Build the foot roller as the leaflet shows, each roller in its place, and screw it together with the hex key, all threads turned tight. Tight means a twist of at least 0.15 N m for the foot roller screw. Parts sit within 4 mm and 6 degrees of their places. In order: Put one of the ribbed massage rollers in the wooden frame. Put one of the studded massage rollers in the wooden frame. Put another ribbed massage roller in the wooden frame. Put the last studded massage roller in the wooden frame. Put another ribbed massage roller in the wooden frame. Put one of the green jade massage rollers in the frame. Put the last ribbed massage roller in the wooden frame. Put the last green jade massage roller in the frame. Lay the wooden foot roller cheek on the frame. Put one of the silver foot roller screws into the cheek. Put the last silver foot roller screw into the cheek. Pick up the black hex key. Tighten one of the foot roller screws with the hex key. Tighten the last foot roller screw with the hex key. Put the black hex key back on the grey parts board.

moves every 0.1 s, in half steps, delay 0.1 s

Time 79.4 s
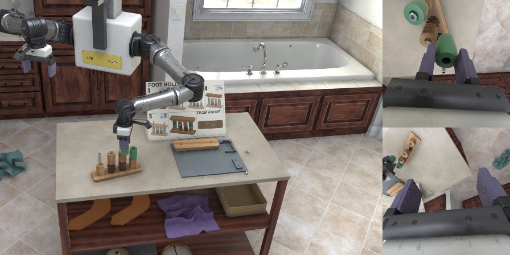C533 R370699630500600500402500522094e324674694 L446779630500600500497500400034e514725668

L391488491
L415490495
L438492497
L468494498
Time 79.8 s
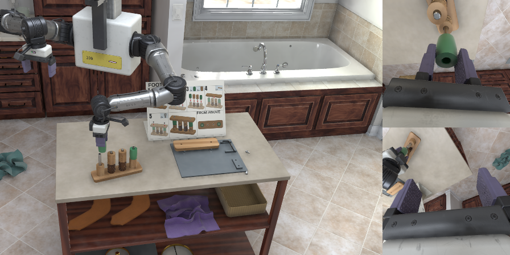C533 R370699630500600500402500522094e324674695 L425776628500600500496500400034e499724661

L486498498
hold
L500500500
hold
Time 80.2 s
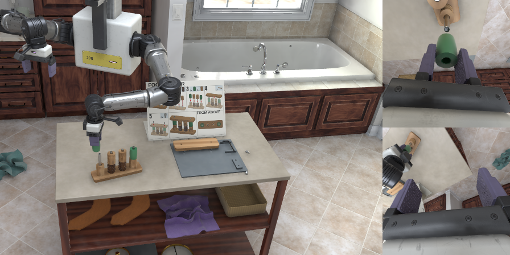C533 R370699630500600500402500522094e324674695 L422776628500600500497500400034e497725660

hold
L512508501
L523520502
L521526503
L512526501
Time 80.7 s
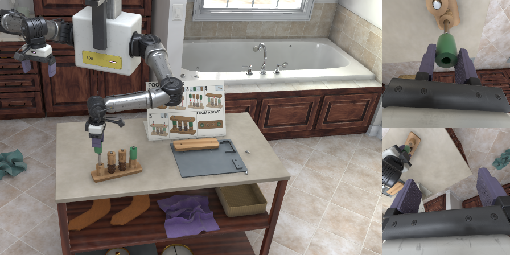C533 R370699630500600500402500522094e324674695 L426779629500600500497500400034e500726661

L502526499
L499530498
L500546500
L500558500
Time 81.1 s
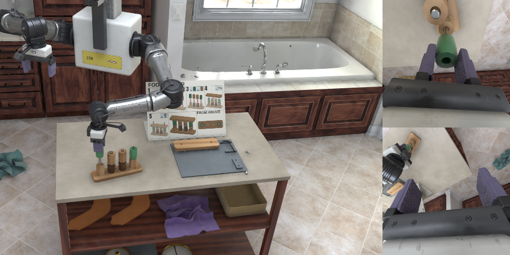C533 R370699630500600500402500522094e324674695 L426786628500600500497500400034e499730662

L500558500
L500546500
L500526500
hold
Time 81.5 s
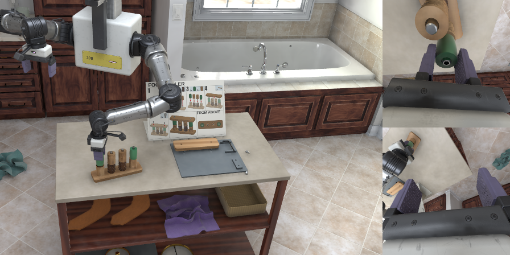C533 R370699630500600500402500522094e324674695 L426796628500600500496500400034e498735663

hold
hold
L502500499500500500510
L502500499500500500507
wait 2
